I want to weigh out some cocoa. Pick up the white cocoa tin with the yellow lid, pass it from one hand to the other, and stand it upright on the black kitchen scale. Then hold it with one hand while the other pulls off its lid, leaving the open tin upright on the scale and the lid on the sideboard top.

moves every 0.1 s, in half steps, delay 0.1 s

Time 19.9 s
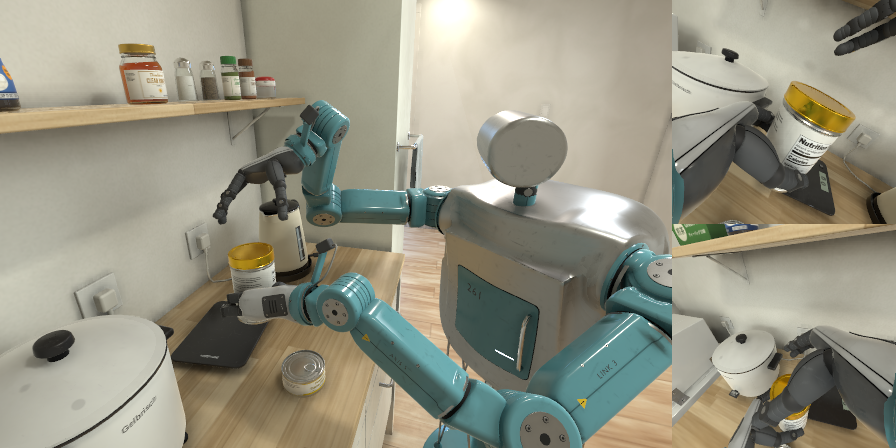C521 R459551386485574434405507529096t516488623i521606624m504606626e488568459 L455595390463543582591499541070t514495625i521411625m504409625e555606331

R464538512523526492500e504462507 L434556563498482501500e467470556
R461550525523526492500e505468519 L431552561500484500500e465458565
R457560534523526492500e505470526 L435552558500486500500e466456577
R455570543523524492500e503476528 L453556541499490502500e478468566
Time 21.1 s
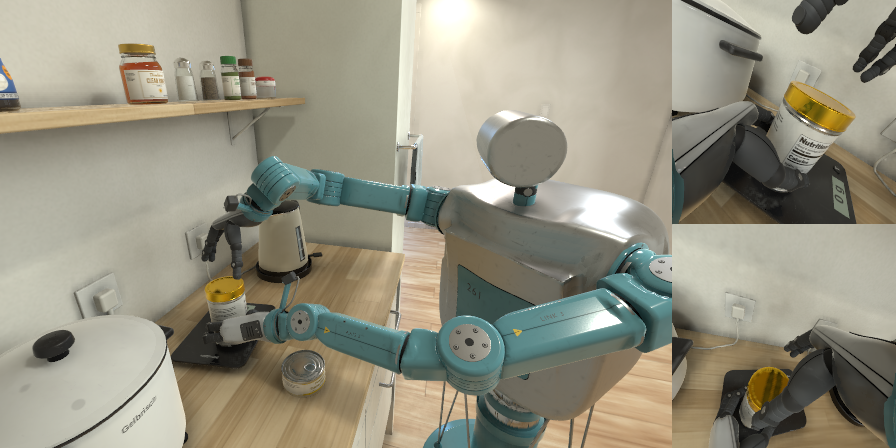C521 R436584407478594476426500568096t516488623i521606624m504606626e489561467 L437620406451543576584500554070t515495625i521411625m504410625e547597353

hold
R502500499
hold
hold
L500496500
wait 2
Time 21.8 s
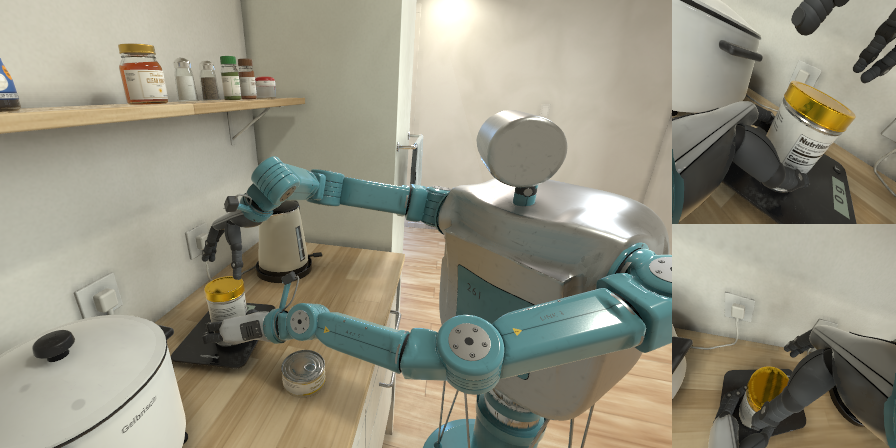C521 R436584407478594476426500568096t516488623i521606624m504606626e489561467 L437619406451543576584500554070t515495625i521411625m504410625e547596353

hold
hold
Lt505460493i498526497
hold
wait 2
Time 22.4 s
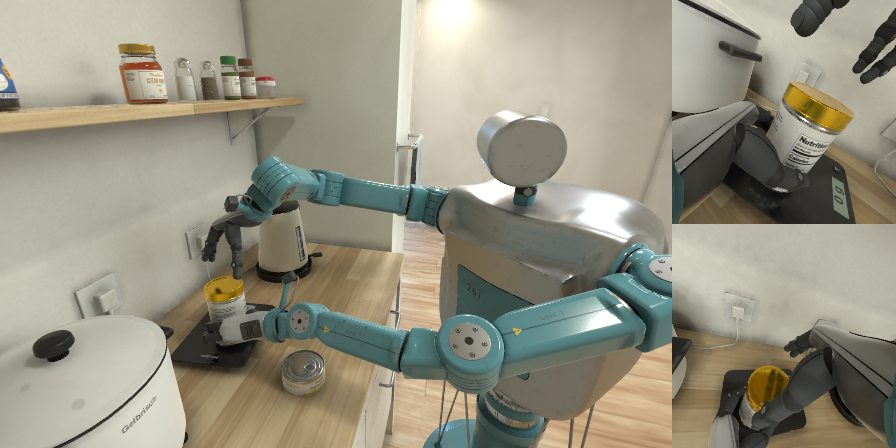C521 R436584407478594476426500568096t516488623i521606624m504606626e489561467 L437619406451543576584500554070t517495625i520411625m503410625e547596353

hold
hold
Lt502460493m501513499
hold
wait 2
